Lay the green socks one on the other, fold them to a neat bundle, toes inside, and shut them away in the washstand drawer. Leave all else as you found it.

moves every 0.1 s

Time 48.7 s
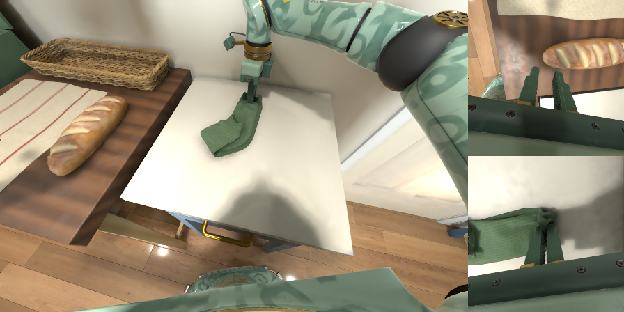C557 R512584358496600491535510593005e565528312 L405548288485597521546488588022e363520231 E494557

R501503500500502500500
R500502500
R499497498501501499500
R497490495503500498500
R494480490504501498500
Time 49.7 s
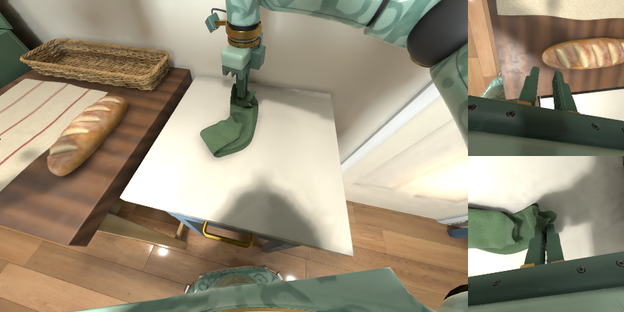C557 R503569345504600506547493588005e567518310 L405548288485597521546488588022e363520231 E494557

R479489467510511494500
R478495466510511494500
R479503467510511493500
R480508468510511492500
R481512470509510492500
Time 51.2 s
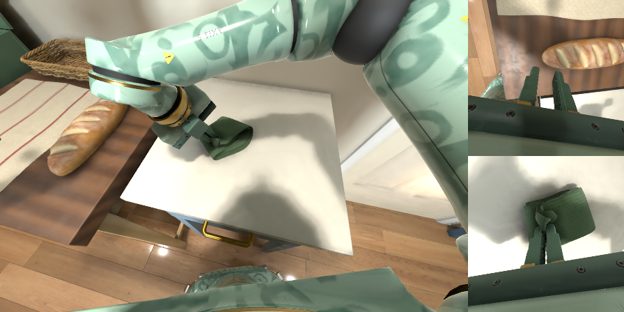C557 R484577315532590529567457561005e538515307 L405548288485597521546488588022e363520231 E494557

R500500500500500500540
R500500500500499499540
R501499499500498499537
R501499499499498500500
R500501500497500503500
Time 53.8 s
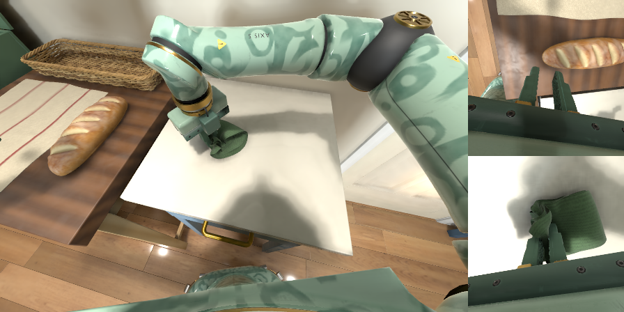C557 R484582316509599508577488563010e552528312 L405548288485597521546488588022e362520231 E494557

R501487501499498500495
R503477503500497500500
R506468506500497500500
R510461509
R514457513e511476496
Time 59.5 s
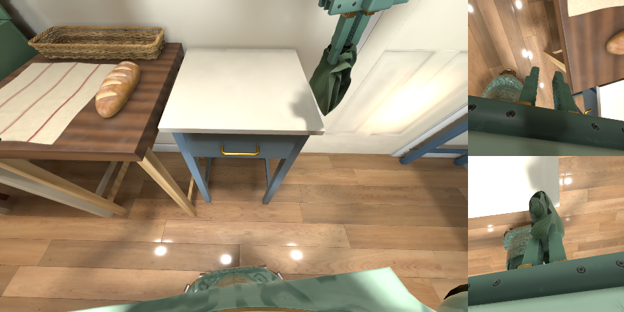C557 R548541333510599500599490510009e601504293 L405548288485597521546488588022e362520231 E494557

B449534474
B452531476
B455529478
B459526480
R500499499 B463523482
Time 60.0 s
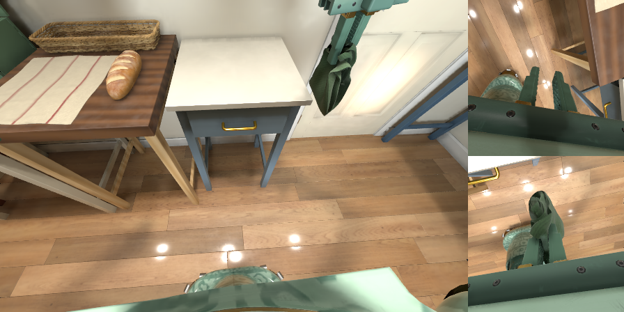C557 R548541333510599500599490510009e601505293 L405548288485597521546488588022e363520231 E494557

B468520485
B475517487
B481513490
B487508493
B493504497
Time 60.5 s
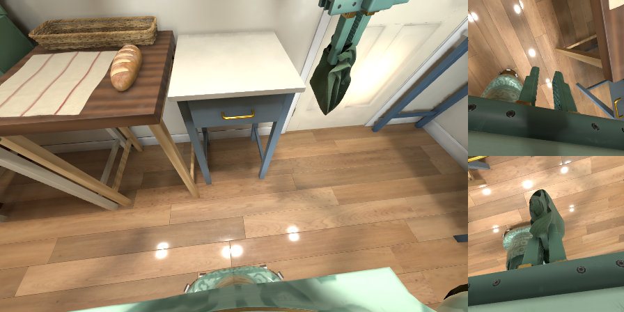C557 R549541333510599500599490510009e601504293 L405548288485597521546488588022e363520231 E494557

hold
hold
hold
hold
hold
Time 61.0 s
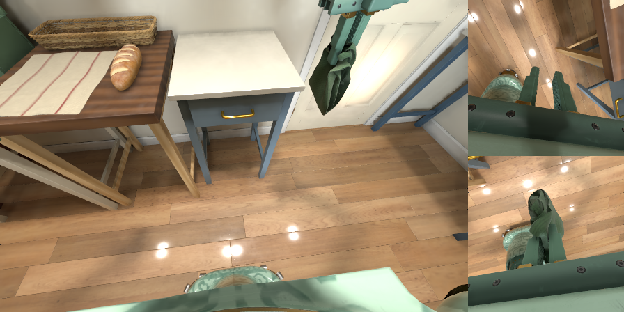C557 R548541333510599500599490510009e601504293 L405548288485597521546488588022e362520231 E494557

L511506507502499499510
L523512516504497498500
L535518525506495497500
L542522531507495496500
L547525533508495495500
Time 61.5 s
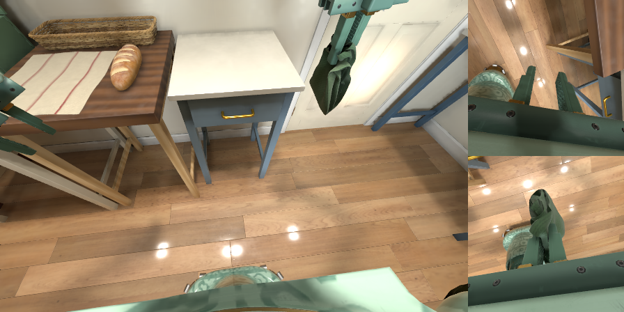C557 R548541333510599500599490510009e601504293 L418555297487595527540480589032e366517244 E494557

L548526534509494494500
L548526534509494494500
L548525534509494495500
L548525534509494495500
L548525534509495494500
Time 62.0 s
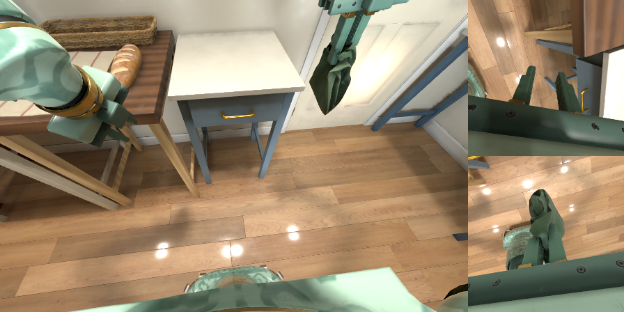C557 R548541333510599500599490510009e601504293 L443569315491592539528465589032e379518270 E494557

L548525534509495494500
L547524534509494495500
L547524534509494495500
L548525534509494495500e544516531
L548525534509495495500e547507527
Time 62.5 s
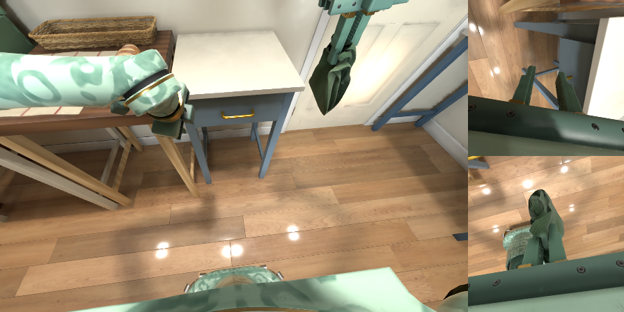C557 R548541333510599500599490510009e601504293 L467582333494586551514450586032e401527290 E494557

L548525534509495495500e550496523
L547524534509494495500e554497520
L547523534509494495500e557499516
L546523534509494495500e558504512
L545522533509495495500e557510507
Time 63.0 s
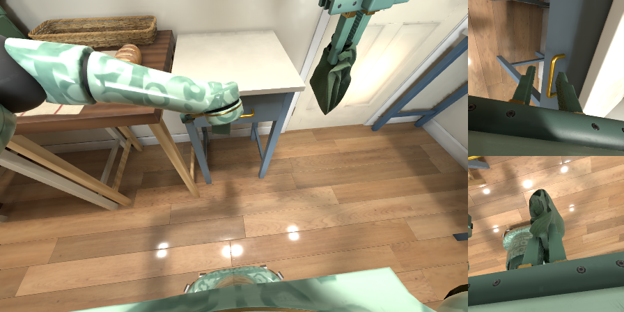C557 R548540332510599500599490510009e601504293 L492595351494578562500438578032e430527299 E494557

L538519527508496496500e546517503
L529513520506497497500
L516507511
L506501504502500499500
L501499500
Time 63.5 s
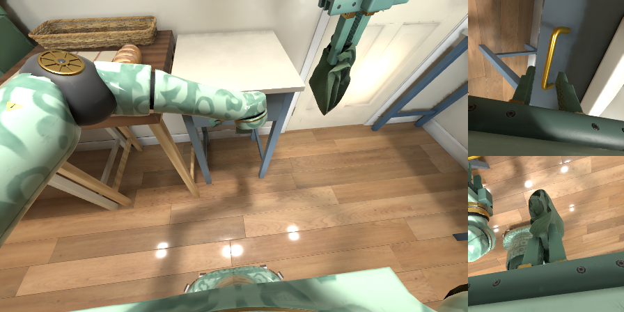C557 R548541333510599500599490510009e601504293 L504602360493574567494432573032e445533300 E494557

hold
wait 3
L501499499
hold
hold
hold
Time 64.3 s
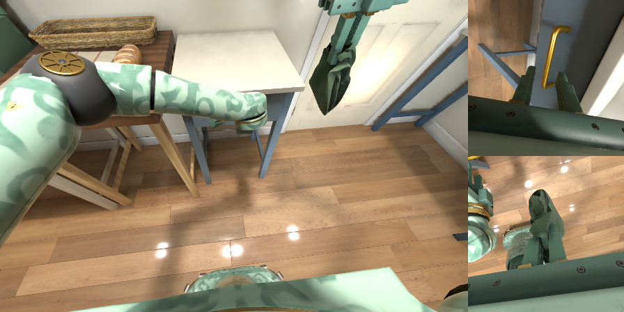C557 R548541333510599500599490510009e601504293 L505602360494573568494432573032e445533300 E494557

L499506507
L498514515
L496521521
L496522522
L497518517
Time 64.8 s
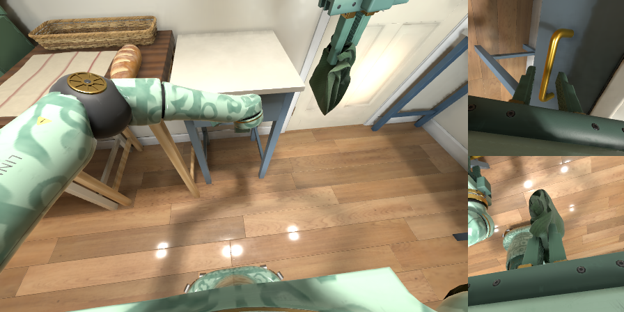C557 R548541333510599500599490510009e601504293 L504610368494573568494432573032e448541299 E494557

L499511510
L499504504
L500501501
hold
hold
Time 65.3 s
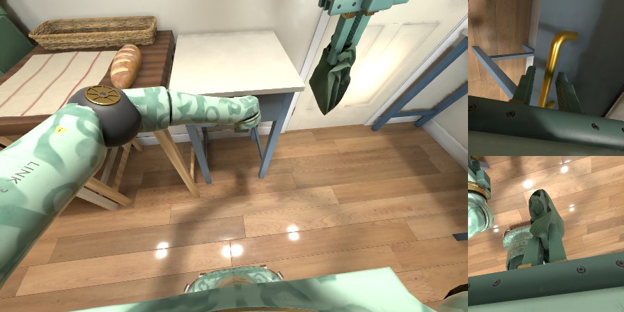C557 R548541333510599500599490510009e601504293 L503613371494573568494432573032e449544299 E494557

L500499499500500500468
hold
L500499499499500500500
L500501499498500500500
L500501498
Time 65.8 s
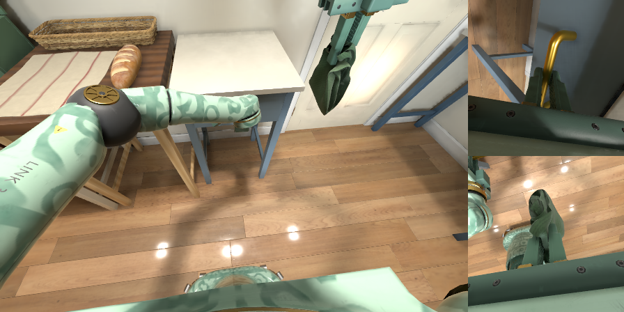C557 R548541333510599500599490510009e601505293 L503612371494574567492432573012e449544299 E494557

L500501493499501501500
L501501485
L502501476500501501500
L502501468
L503501458497502501500
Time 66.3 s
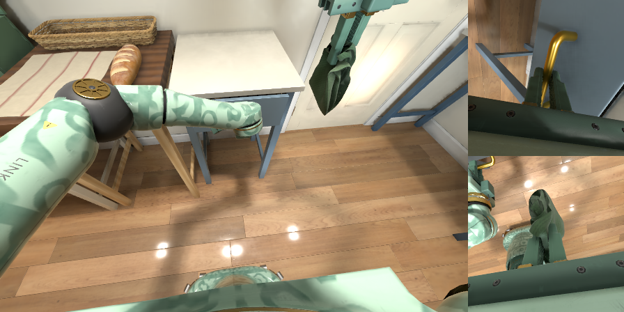C557 R548541333510599500599490510009e601504293 L504612362494573568491432573012e446541299 E494557

L504502449491501500500
L504502444488501500500
L503503441487501501500
L503503441488501501500
L502503442489500501500
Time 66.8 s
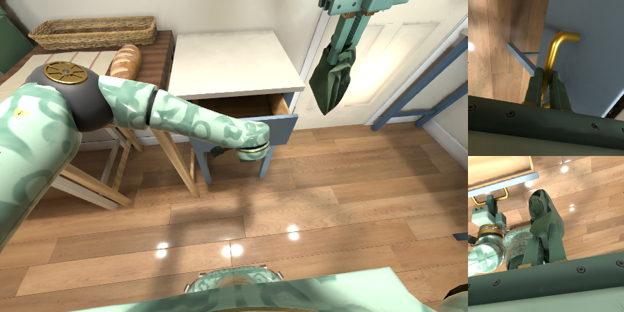C557 R548541333510599500599490510009e601504293 L507613335497583556489444582012e443536300 E494557

L502503442489500501500
L501503442490500501500
L500502448491500501500
L499502458493500502500
L497502473494500502500
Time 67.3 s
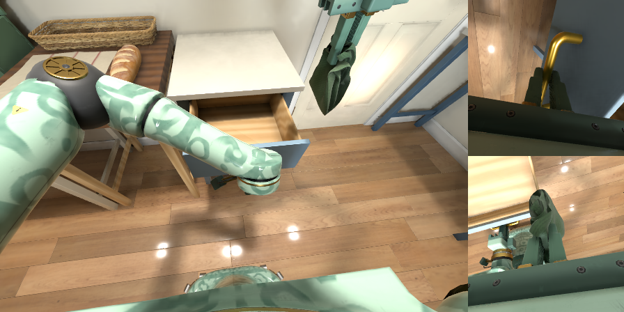C557 R548541333510599500599490510009e601504293 L510613309499589545488455589012e445535300 E494557

hold
hold
hold
R488502506
R475506513
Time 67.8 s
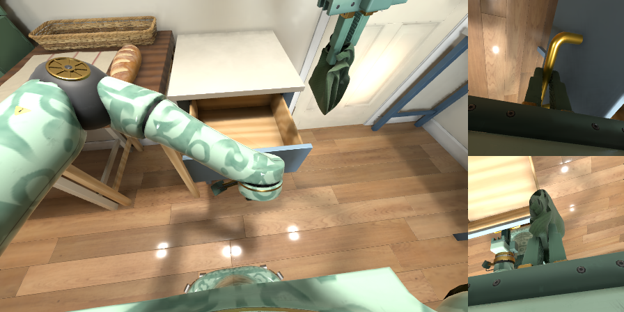C557 R547541334510599500599490510009e599505294 L510613307499590543488457590012e445535300 E494557

R461510521501501499500
R455514525
R459525523501501500500
R471537518
R488546510
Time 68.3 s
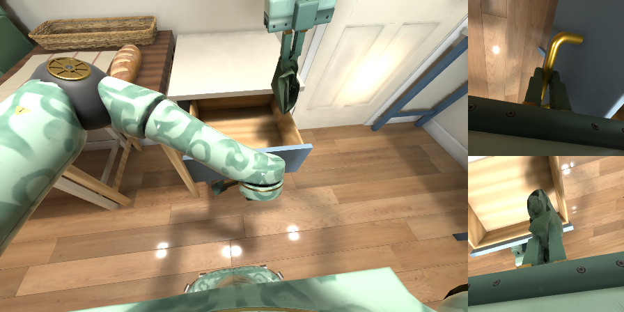C557 R528553345511599500599489509009e582510305 L510613307499590543488457590012e446535300 E494557

R500551503501501500500
R505553500
R505553499
R502551499501500499500
R499548499501500498500
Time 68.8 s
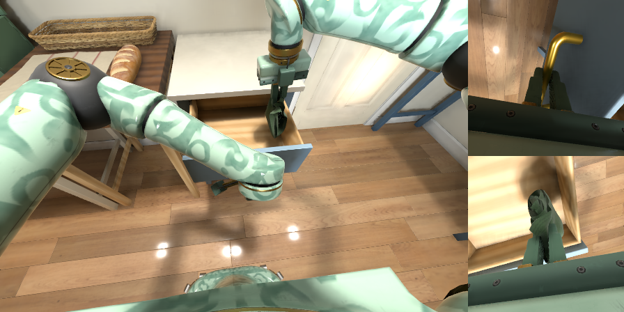C557 R529580346511599501599489509009e585527307 L510613307499590543488457590012e445535300 E494557

R492544498501500496500
R487539498501501495500
R481533498501501493500e474520507
R477528497501500493500
R474526497501500493500
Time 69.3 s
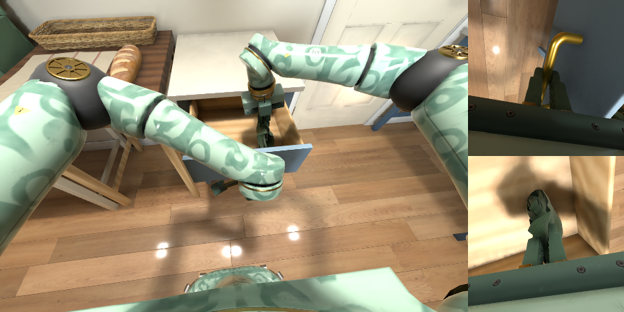C557 R522600345521598501597479509009e575538311 L510613307499590543488458590012e445535300 E494557

R474524497501500493500
R474522497501500493500
R475521497502500494500
R477520498502501495500
R478519498501501495500
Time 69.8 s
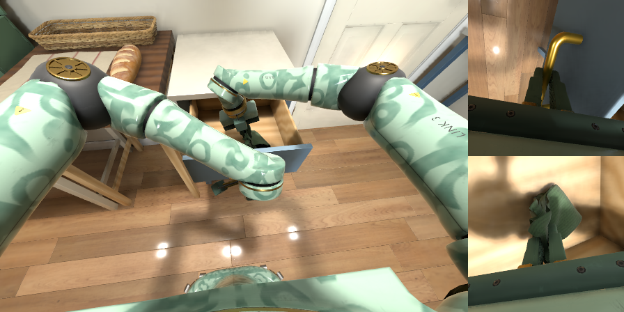C557 R509613344532595503594468508009e556544312 L510613307499590543488458590012e446535300 E494557

R479517498501500496500
R481515498501500496500
R485513498501500497500
R488509498501500498500
R493504499
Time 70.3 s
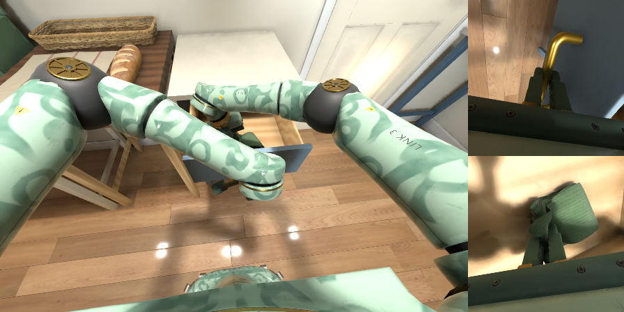C557 R501621343537593503592463508009e542549309 L510613307499591542488458590012e446535300 E494557

hold
hold
hold
R500500499500500500517
R500500499500501499500
R499500500501502499500
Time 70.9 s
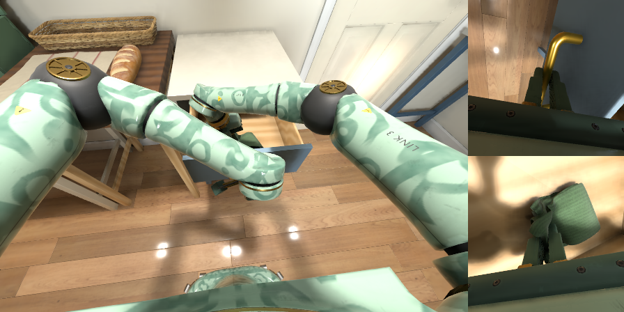C557 R500621343537593503592463508009e541549309 L510613307499591542488458590012e445535300 E494557

R498499500501502501500
R495499499500500505500
R491499498499499509500
R485500498498498515500
R481499498498498519500
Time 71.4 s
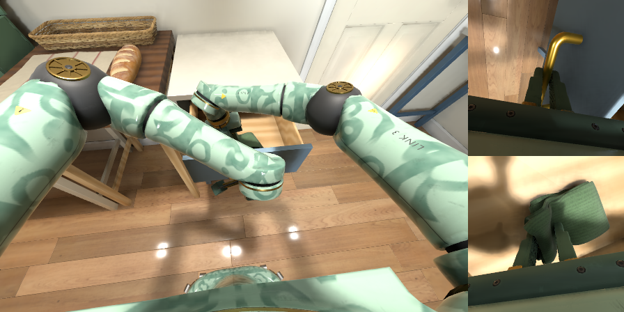C557 R496621343525597502596475508026e546551309 L510613307499591542488458590012e446535300 E494557

R480496497498499520500
R480489497498500519500
R484475498499500512500
R489460499
R498449499
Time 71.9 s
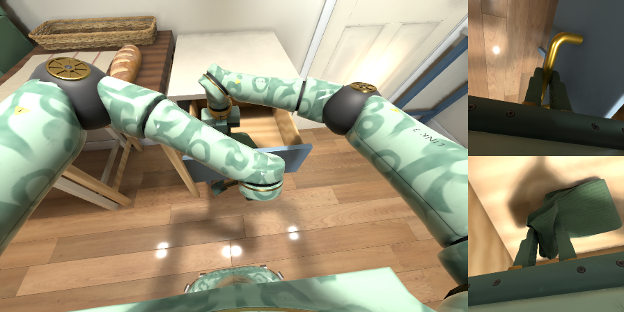C557 R488611342500600500600500509026e553550311 L510613307499591542488458590012e445535300 E494557

R507444498 L494502498
R512442498e515469504
R512443498499500500500
R510452499
R507464499
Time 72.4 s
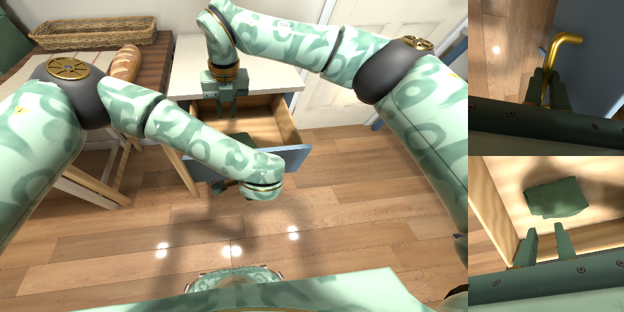C557 R493583341500600500600500509026e560533312 L510613307499591542488458590012e445535300 E494557

R504480499
hold
hold
hold
hold
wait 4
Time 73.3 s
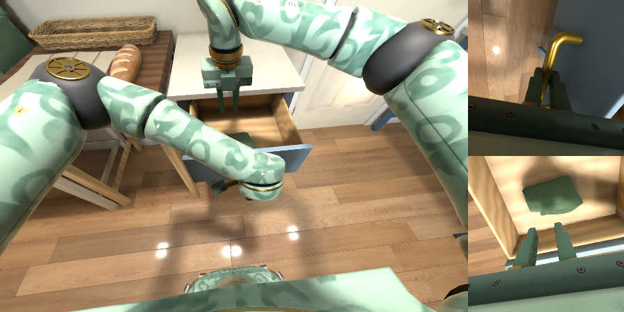C557 R494578341500600500600500509026e560530312 L510613307499591542488458590012e445535300 E494557

R506497498500501500540 L493502508501500503500
R514495497500501500540 L492502521502501503500
R524492497500500500529 L490502536504501504500
R529491497 L490502545506502504500
R532490497 L490502549507502504500
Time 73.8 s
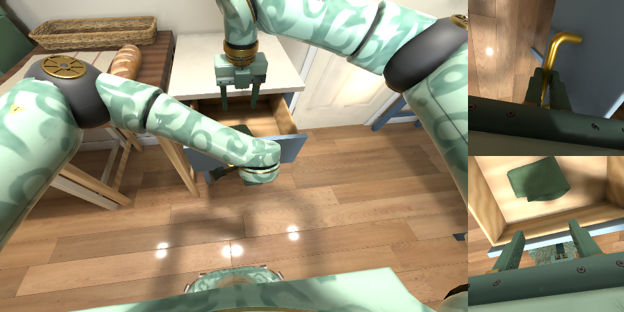C557 R504575340500600500600500509066e570529312 L509613319497588547489453588012e444535300 E494557

R532489496 L490502550507503504500
R532489496 L490502550508503504500
R532490496 L490502550508503504500
R533490497 L490503550508503503500
R533490497 L491503549508502503500
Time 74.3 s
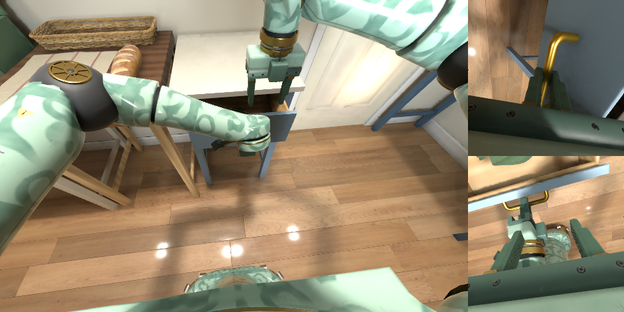C557 R521570338500600500600500509070e586525307 L506613345494582557492442581012e445537300 E494557

R532490496 L491503549508502503500
R532490496 L491503547507502503500
R533490497 L492503538506503502500
R532490497 L493503527505503502500
R526491497 L495503518
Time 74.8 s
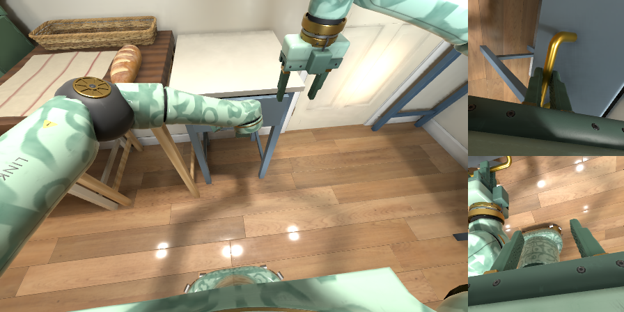C557 R538564336500600500600500509070e600522300 L503612365493575566492434574012e448542299 E494557

R519493498 L495503513502502502500
R510497499 L496503508
L496503505
R500500500 L496503503
L496503503
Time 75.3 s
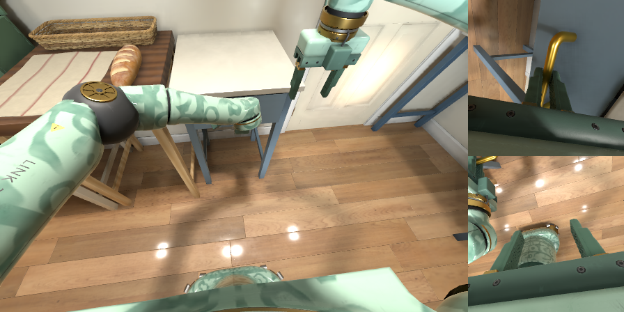C557 R544563336500600500600500509070e604522297 L503612369493574567492432573012e449543299 E494557

hold
L496503503
hold
L496503503
hold
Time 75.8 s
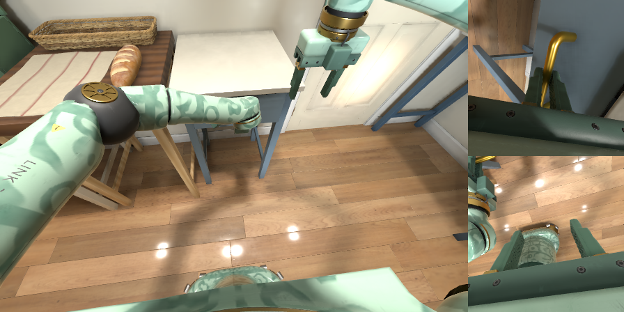C557 R544563336500600500600500509070e603522297 L503612370493574567492432573012e449543299 E494557

L496503503
hold
L496503503
L496503503
L496503503
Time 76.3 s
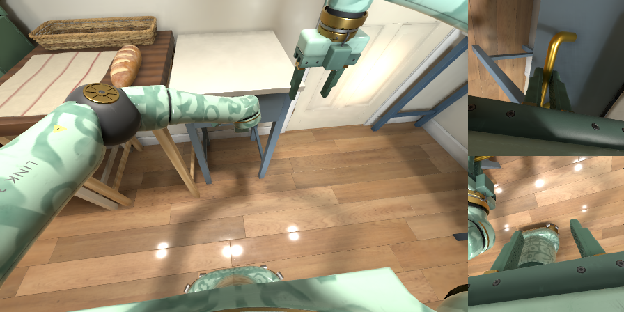C557 R544563336500600500600500509070e603522297 L503612371493574567492432573012e449543299 E494557

L496503503
hold
L497503502
hold
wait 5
R500500501
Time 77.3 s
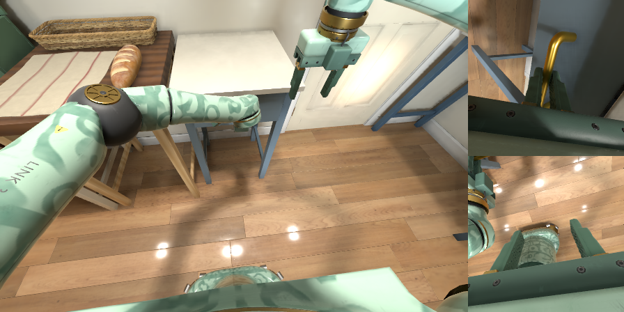C557 R544563336500600500600500509070e603522297 L503612371493573568492432573012e450544299 E494557

hold
hold
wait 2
L497503502
hold
L497503503
